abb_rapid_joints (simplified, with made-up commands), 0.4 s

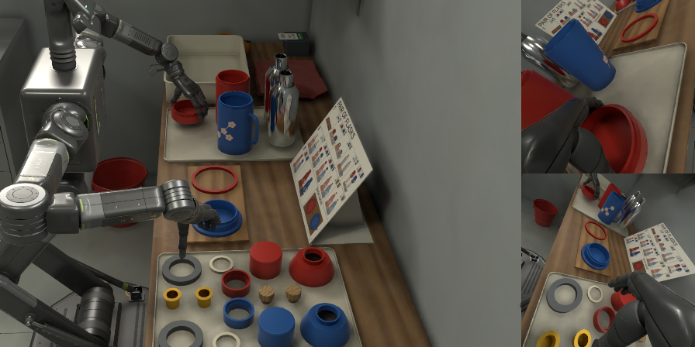R joints 55 97 -59 114 122 -60 -56, 326 -374 193, 0 0 -100, 43 90 0, 96, tips 15 -12 123, 21 106 124, 4 106 125, -13 107 122, -28 104 102. L joints 69 100 -99 95 134 -40 -75, 305 520 55, 0 0 -100, -77 64 0, 96, tips 16 20 118, 21 -116 118, 4 -115 121, -12 -114 117, -28 -106 101. Torso joints 317. Base. Camera 341 -1527 1181, 10 82 -57, 99 -10 4
T_ROB_R: MoveAbsJ [55.1,97.3,-58.9,114.4,122.2,-60.0,-56.4], v10, fine, tool0;
T_ROB_R: g_MoveTo 96.0;
T_ROB_R: Set_thumb [14.9,-12.0,123.1];
T_ROB_R: Set_index [21.1,105.7,124.2];
T_ROB_R: Set_middle [3.9,106.3,125.3];
T_ROB_R: Set_ring [-12.5,106.7,121.6];
T_ROB_R: Set_little [-28.2,104.4,102.2];
T_ROB_L: MoveAbsJ [69.1,99.9,-99.3,94.5,134.3,-39.5,-75.3], v10, fine, tool0;
T_ROB_L: g_MoveTo 96.0;
T_ROB_L: Set_thumb [16.3,19.8,118.4];
T_ROB_L: Set_index [21.2,-115.6,118.3];
T_ROB_L: Set_middle [3.6,-115.4,121.3];
T_ROB_L: Set_ring [-12.3,-114.4,117.2];
T_ROB_L: Set_little [-28.2,-105.9,101.0];
Set_torso [317.4];
Set_base [0.0,0.0,0.0];

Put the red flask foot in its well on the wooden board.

T_ROB_L: MoveAbsJ [74.7,106.5,-86.2,100.7,124.3,-54.5,-59.5], v300, fine, tool0;
T_ROB_L: Set_thumb [13.5,4.9,123.4];
T_ROB_L: Set_index [20.2,-105.8,122.1];
T_ROB_L: Set_middle [4.7,-103.2,124.2];
T_ROB_L: Set_ring [-12.3,-110.0,119.5];
T_ROB_L: Set_little [-28.2,-106.1,100.8];
